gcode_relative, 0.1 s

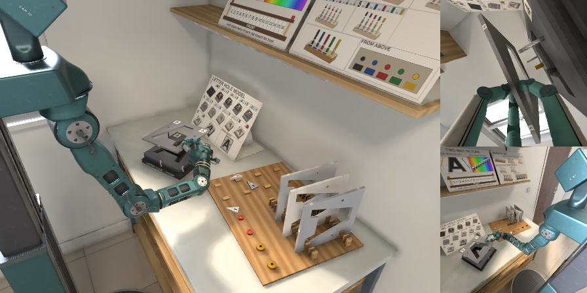R 505 268 980, 0 100 5, -87 3 -50, 1, tips 0 -6 152, 13 8 152, -5 3 151. Base. Camera 55 -792 1713, 42 72 -55, 87 -50 1

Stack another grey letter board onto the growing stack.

G91 G1 X-0.6 Y-0.2 Z-1.9 A-0.1 B0.0 C0.5 S43.6
